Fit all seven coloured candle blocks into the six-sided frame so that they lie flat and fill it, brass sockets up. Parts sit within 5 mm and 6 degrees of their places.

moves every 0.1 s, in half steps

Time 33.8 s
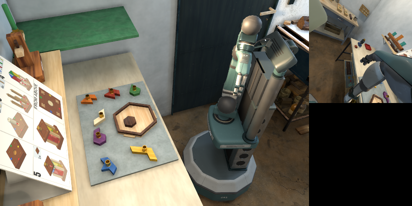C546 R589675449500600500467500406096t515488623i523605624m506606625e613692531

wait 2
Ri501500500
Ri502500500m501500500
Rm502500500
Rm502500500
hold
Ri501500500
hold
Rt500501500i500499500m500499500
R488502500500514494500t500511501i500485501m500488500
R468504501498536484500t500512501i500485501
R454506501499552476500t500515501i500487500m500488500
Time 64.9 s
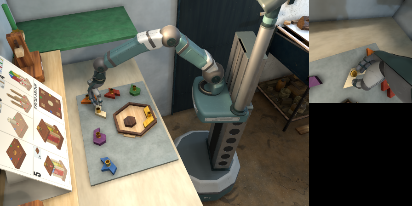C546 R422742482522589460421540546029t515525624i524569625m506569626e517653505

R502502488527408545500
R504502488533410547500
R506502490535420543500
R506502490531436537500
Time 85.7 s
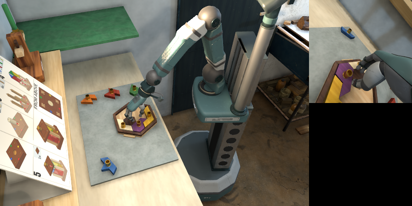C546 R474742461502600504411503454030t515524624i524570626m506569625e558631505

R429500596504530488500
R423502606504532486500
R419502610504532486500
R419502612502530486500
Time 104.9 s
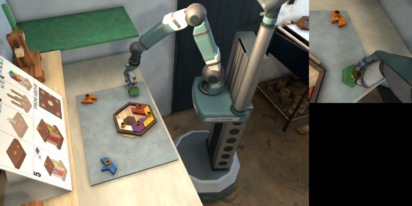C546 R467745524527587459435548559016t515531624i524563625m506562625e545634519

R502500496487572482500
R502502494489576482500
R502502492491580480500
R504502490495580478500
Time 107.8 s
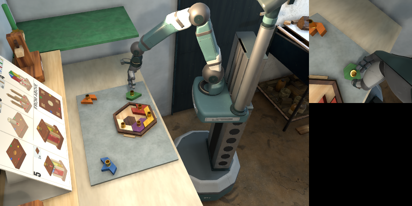C546 R467742518506583445463553576030t515524624i524569625m506570625e549633517

R498502494517430529500
R498500490525420533500
R500502488533412535500
R502502486539412535500
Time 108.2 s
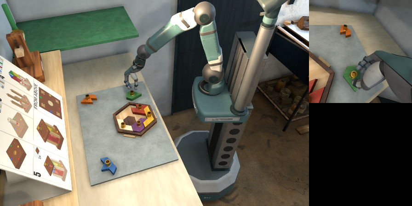C546 R466743517511594469416526548030t515524624i524569625m506570625e554631516

R502502486543416533500
R502502486541428529500
R502502490535444523500
R502502492520468513500
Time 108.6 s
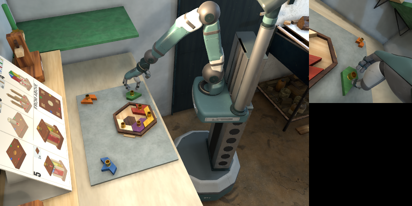C546 R467743516500600499400500507030t515524624i524569625m506570625e559630515

hold
hold
hold
R494502496512480498500
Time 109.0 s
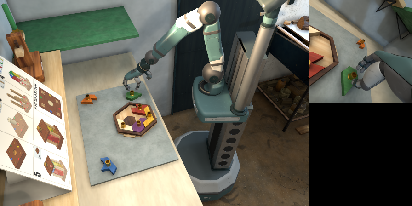C546 R467743515500600501400500504030t515524624i524569625m506570625e559630514

R488508492524462497500
R488522492520470497500
R496534496
R500536500
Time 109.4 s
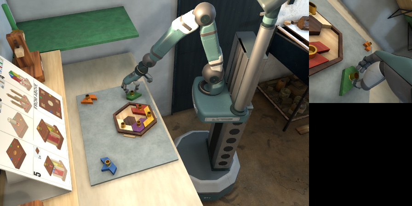C546 R465748515500599512401502487030t515524624i524569625m506570625e554631514

R500532500
R500520500500500500500
hold
hold
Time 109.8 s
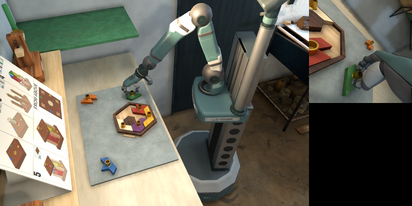C546 R465751515500599512401502487030t515524624i524569625m506570625e551632514

hold
Rt500504500i500495500m500495500
hold
Rt500504500i500495500
Rt500504500i499495500m500495500
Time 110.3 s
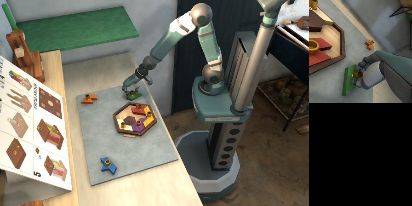C546 R465751515500599512401502487022t516528624i524564625m506565625e551632514

Ri500495500m500495500
Rt500504500i500495500m500495500
Rt500501500i500499500m500500499
Rt500507498i499497499m500498499
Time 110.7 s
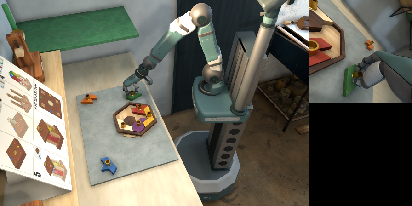C546 R465751515500599512401502487018t515529625i524561626m506562625e551632514

Rt501512496i498495498m500496498
Rt501513496i499494498m500495498
R500500500498504500500t501513497i499493498m500494498
R500502502486520502500
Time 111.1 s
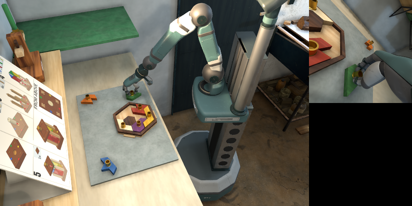C546 R465751515501599511401502488015t515531624i524561626m506562625e551632514

R500500504478534503500
R502482502482526503500
R500460500
R498448492498500500500
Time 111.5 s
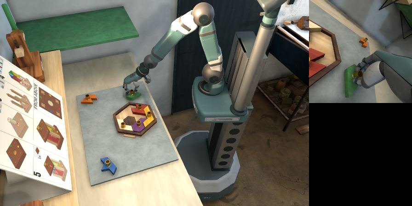C546 R465748515500600500400500504015t514531624i524561626m506562625e554631515

R497452482500496500500t503512496
R489470456500488500500
R484482426500482500500
R479490399500476500500
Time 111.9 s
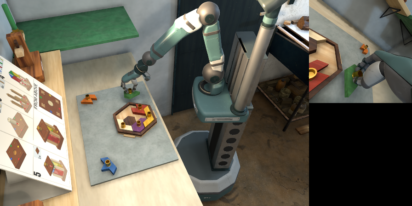C546 R463741506500600500400499497015t515531624i524561626m506562625e558630513

R477490381500472500500
R475488377500472500500
R477488381500474500500
R483490401498480500500
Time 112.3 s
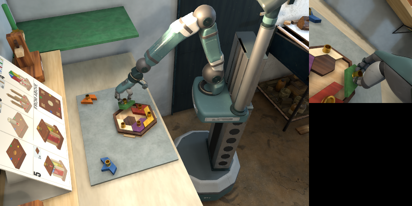C546 R458739483500600500402500478015t515531624i524561626m506561625e553631508

R488494426498486500500
R493502458
R499508482
R502508496
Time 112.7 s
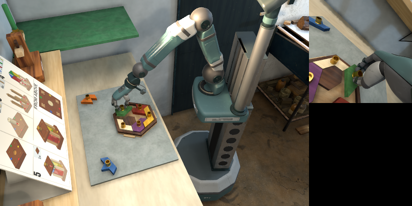C546 R456739474500600500404500472015t515531624i524561626m506561625e550633506

R502504498
R500502500
hold
hold
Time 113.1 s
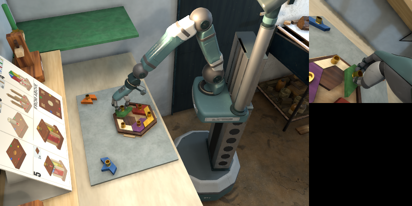C546 R456740473500600500404500472015t515531624i524561626m506561625e550633505

hold
R498504506494508498500t503512497i498492498
R494510510490518496500
R494514510492514496500
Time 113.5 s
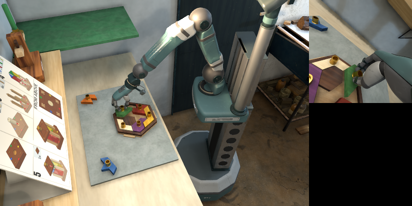C546 R456741474501600496403500478015t516531624i524561626m506561625e549633506

R498514504
R500516500
R500520500
R500522500
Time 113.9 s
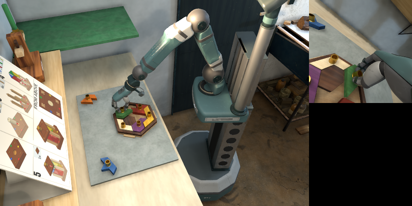C546 R456744475502600495402501480015t516531624i524561626m506561625e546634505

R500522498
R500520494
R500520492498500500500
hold
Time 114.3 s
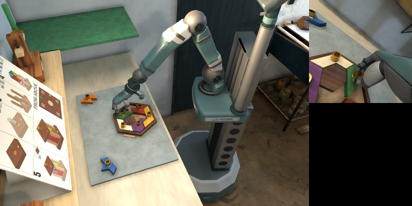C546 R456749474502600495402501480015t516531624i524561626m506561625e543635504

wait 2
R500502500
Rt501510498i499494498m500497499
R500504500t500503499i500498499m500499499
Rt500499500i500501500m500501500
Rt500497500i500503500m500503500
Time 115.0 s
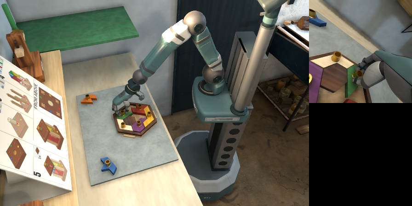C546 R455749474502600494402501480017t516529624i524561626m506561624e543636504

R500500500t500495500i500505500m500506501
R500482500t500493500i500510500m500508501
R500462496t499497500i500507500
R499458482500496498500i500503500m500503500
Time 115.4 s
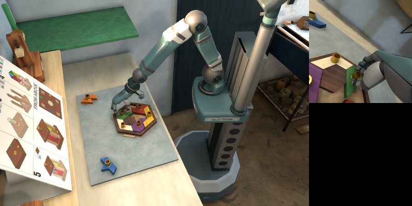C546 R456746473502600494402501480031t516523625i524570626m506569625e545635504

R495470464502492496500
R490486434504484492500
R489496406506478490500
R487502384506474490500i500500499
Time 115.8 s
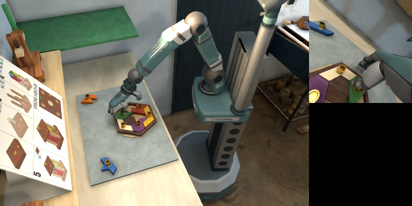C546 R454742461507600498405506470030t515524625i524569626m506569625e543636500

R486502372506474490500
R486502366506474488500
R486500366508474488500
R486502366508476490500
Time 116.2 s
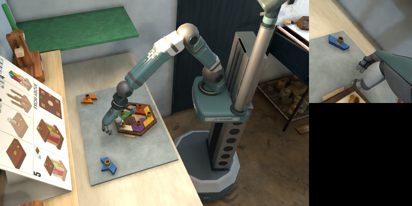C546 R451742435515599506413516453030t515524625i524569625m506569625e534644488

R488502366508476490500
R488502368508478490500
R488502372508480492500
R489500390506484494500
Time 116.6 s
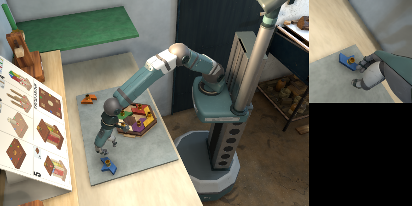C546 R448742409521597515423526442030t515524625i524569625m506569625e524659473

R491500412504488494500
R495498450502492498500
hold
hold
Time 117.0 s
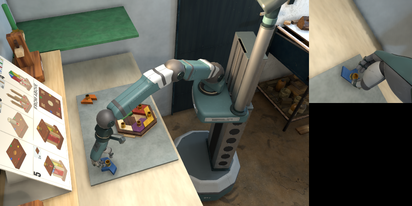C546 R447743397522596519428529437030t515524625i524570625m506569625e521671465

R500496500
hold
hold
R496516504500502500500
